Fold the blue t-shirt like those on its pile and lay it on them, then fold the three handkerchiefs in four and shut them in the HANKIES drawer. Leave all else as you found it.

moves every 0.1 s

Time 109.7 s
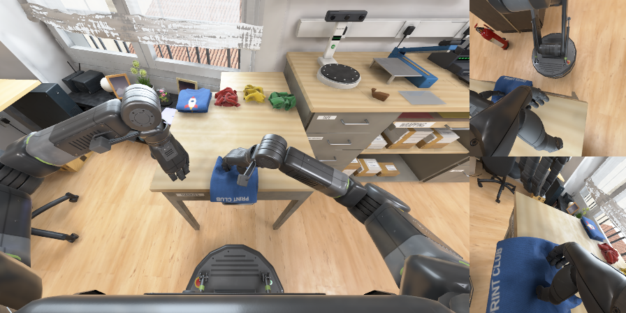C553 R500631327500600500420500559049t515517624i521581625m504581625r487581622l472583609e590603285 L446606319459582540442443558079t515500624i521406625m504406625r487406622l473407608e386569286 E500549

Ri500494500m500494500r500494499l500494500
Rt500502500i500496500m500494501r500492499l500492500
Ri500496500m500495500r500493500l500493500
Rt499500500m500496500r500494500l500494500
R500500500i500498500m500497500r500496500l500496500
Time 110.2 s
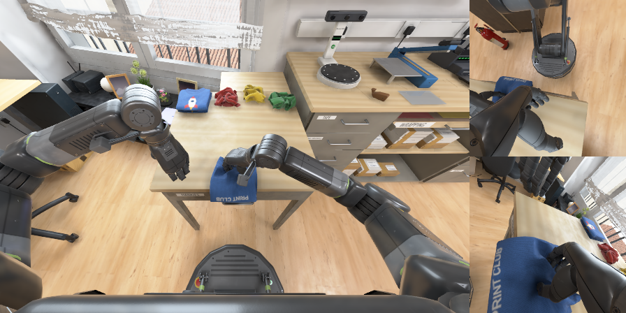C553 R500631327500600500420500559040t515520624i521576625m504574625r487571622l472573609e590603285 L446606319459582540442443558079t515500624i521406625m504406625r487406622l473407608e386569286 E500549

Ri500498500r500497500l500497500
Rm500498500r500498500l500498500
Rr500498500l500498500
Ri500499500r500498500
Rt500501500m500499500l500498500
Rt500499500i500501500m500502500r500502500l500502501
R501499499t500493500i500507500m500509500r500511501l501508502
Rt500487500i500513500m500515500r500519500l500516501
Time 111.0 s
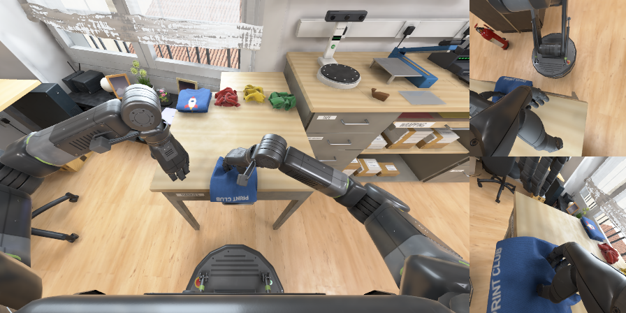C553 R500631327500600500420500559046t515516624i521578626m504576625r487574622l472575611e590603285 L446606319459582540442443558079t515500624i521406625m504406625r487406622l473407608e386569286 E500549

Rt499487500i500513500m500515500r500517500l501516499
Rt500488500i500511500r500512499
Rt500492499i500507499m500504500
Rt500494499r500502500
Rt500494499i501504499m500502500r500502500l500502500
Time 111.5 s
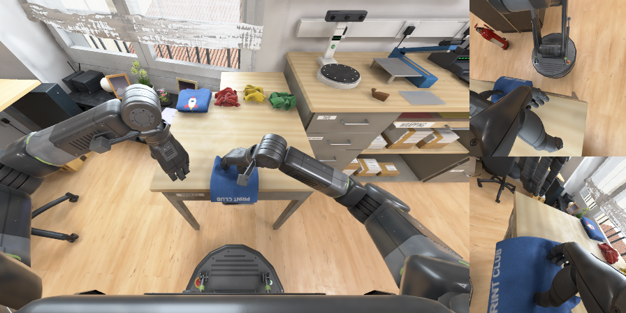C553 R500631327500600500420500559071t515503624i521591625m504588625r487589622l473589609e590603285 L446606319459582540442443558079t515500624i521406625m504406625r487406622l473407608e386569286 E500549

R500499498t500495500i501504500r500502500l500502499
Ri501502500l500502499
Rt500495500i500504500m500503500r500503500l500505498
Ri500502500l500502500
Rt500494500i500505500m500504500r500504500l500503499
R501499499t500497500i500502500r500502500l500501500
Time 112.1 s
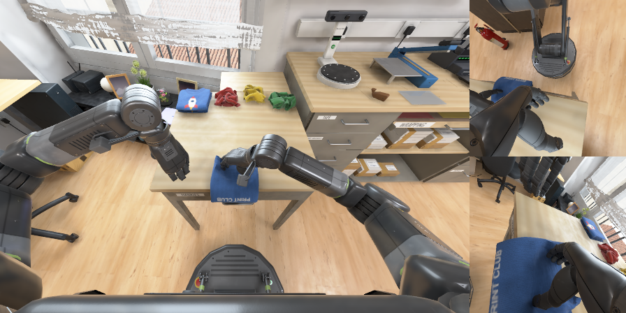C553 R500631327500600500420500559083t515497624i521597625m504593625r487594622l473593608e590603285 L446606319459582540442443558079t515500624i521406625m504406625r487406622l473407608e386569286 E500549

Rt500494499i500505500m500505500r500504500l499505498
R501499498
Ri499503500
Rt500497500m500501500
Rt501498500i499500500
Rt501499500
Rt500502500m500499500r500498500l501498501
Rt500508501i500497501m500498500r500495500l501496502
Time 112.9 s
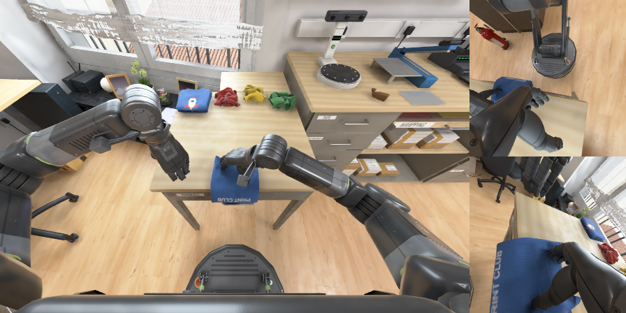C553 R500631326500600500420500559088t515495624i520599625m504597625r487597622l472598606e590603285 L446606319459582540442443558079t515500624i521406625m504406625r487406622l473407608e386569286 E500549

Rt500513502i500494501m500496500
R500492500l500497501
R501483500t500505500r500498500l500498501
R501472500t500499500i501500500
R503465500t500492498i501502499m500502500r500503500l500503499
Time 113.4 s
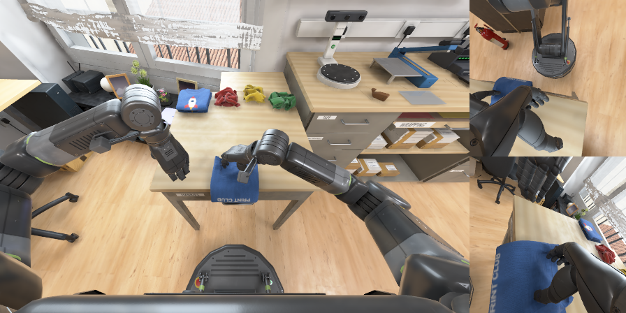C553 R500625327500600500420500559072t515506626i520593626m504593625r487591622l473593608e590601287 L446606319459582540442443558079t515500624i521406625m504406625r487406622l473407608e386569286 E500549

R511464502500502500500t500493499r500504500e507482510
R522470502500504500500t500496499i500502499m500501500r500502500l500502499
R531477502500505500500t500501500i500501500m500499500
R535483502500504500500t500506500i500498500m500497500r500498500l500499501
R537488502500503500500t500499500i500499500m500499500r500499500
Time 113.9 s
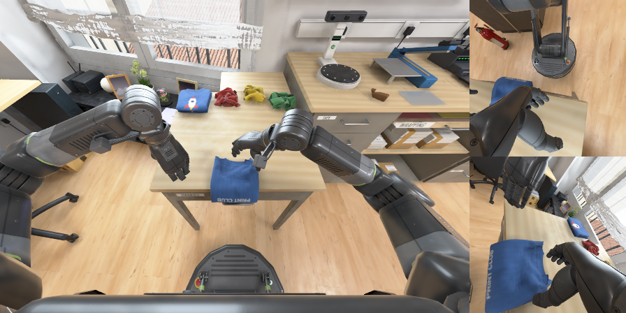C553 R511611328500600500423500564078t515501625i521595625m504593625r487594622l472595607e598593287 L445607319459582540442443558079t515500624i521406625m504406625r487406622l473407608e386569286 E500549

R538491501500503500500t500505500i500496500m500498500r500498500l500498501
R539493501t500499500i500498500m500499500r500499500
R539493501500502500500r500498500
R539494501500502500500t500499500i500499500m500499500r500499500
R539496500499502500500i500499500m500499500r500499500l500499500
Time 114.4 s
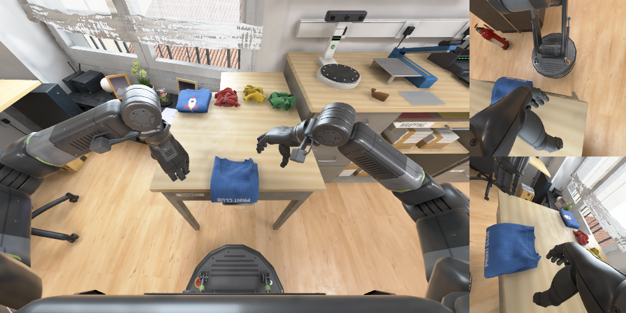C553 R532608329500600501426499567074t515503625i521592625m504592625r487592622l473593608e613588276 L445606320459582540442443558079t515500624i521406625m504406625r487406622l473407608e386569286 E500549

R539497501499502500500t500503500i500498500
R539497501500502500500t500499500i500499500m500499500r500499500
R539497501500502500500t500502500i500499500
R538498501500502500500t500507500i500496500m500497500r500499500
R533499501t500500499i500499500m500499500r500499500
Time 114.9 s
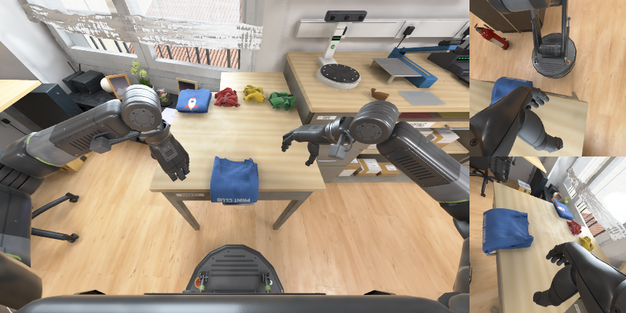C553 R552607330499600500429500570070t515505625i521590625m504590625r487591622l473592608e625580263 L445606320459582540442443558079t515500624i521406625m504406625r487406622l473407608e386569287 E500549

R526499500500501499500t500499500
R515499499
hold
hold
R499499500
Lt500501500i500499500r500499500l500497499
